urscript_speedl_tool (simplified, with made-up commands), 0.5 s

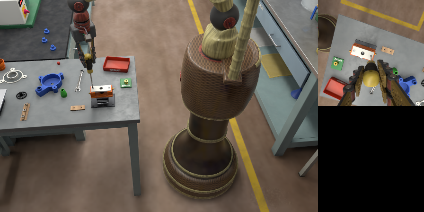R -296 851 1044, -2 100 -1, -89 -2 -45, 31. Base. Camera 1974, 1 74 67, 100 -2 0

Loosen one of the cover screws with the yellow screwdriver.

speedl(in_tool([-0.005, -0.007, 0.000, 0.03, -0.01, -2.23]), a=5)
rq_move(254)
set_base([0.000, 0.000, 0.000])
